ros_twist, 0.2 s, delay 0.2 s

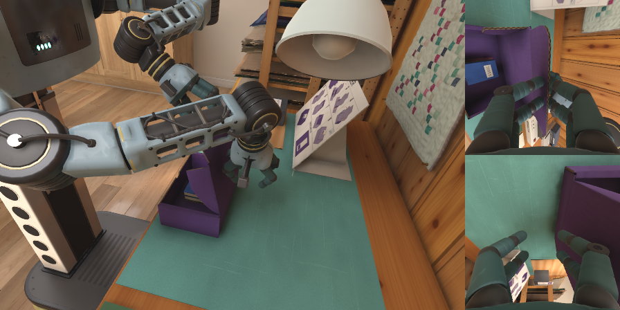R 564 -30 857, 0 37 -93, -100 0 0, 45, tips 18 -31 131, 19 31 131, -19 31 131, -19 -31 131. L 458 10 966, 77 0 -64, 64 0 77, 0, tips 19 8 129, 19 -4 127, -19 -4 127, -19 9 130. Base. Camera 601 -494 1246, -14 79 -59, 97 22 7

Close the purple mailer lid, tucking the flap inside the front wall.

right_twist: {linear: {x: -0.013, y: 0.002, z: 0.000}, angular: {x: 0.00, y: 0.00, z: 0.00}}
right_gripper: {position: 0.045}
right_thumb: {thumb_x: 0.000, thumb_y: 0.000, thumb_z: 0.000}
right_index: {index_x: 0.000, index_y: 0.000, index_z: 0.000}
right_middle: {middle_x: 0.000, middle_y: 0.000, middle_z: 0.000}
right_ring: {ring_x: 0.000, ring_y: 0.000, ring_z: 0.000}
left_twist: {linear: {x: -0.057, y: -0.003, z: -0.089}, angular: {x: -0.03, y: -0.19, z: 0.00}}
left_gripper: {position: 0.000}
left_thumb: {thumb_x: 0.000, thumb_y: 0.000, thumb_z: 0.000}
left_index: {index_x: 0.000, index_y: 0.005, index_z: -0.007}
left_middle: {middle_x: 0.000, middle_y: 0.008, middle_z: -0.006}
left_ring: {ring_x: 0.000, ring_y: 0.003, ring_z: 0.006}
cmd_vel: {linear: {x: 0.000, y: 0.000}, angular: {z: 0.00}}
